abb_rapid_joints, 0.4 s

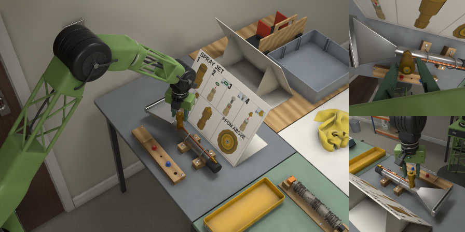R joints -4 41 95 0 44 -24, 896 64 947, 0 0 -100, 47 -88 0, 43. Torso joints 611. Base. Camera 242 -821 2232, 38 53 -76, 81 -58 0
MoveAbsJ [-4.4,40.6,95.0,-0.1,44.4,-23.6], vmax, fine, tool0;
g_MoveTo 42.9;
Set_torso [611.2];
Set_base [0.0,0.0,0.0];

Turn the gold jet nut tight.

MoveAbsJ [-4.4,40.5,95.1,-0.1,44.4,-61.0], vmax, fine, tool0;
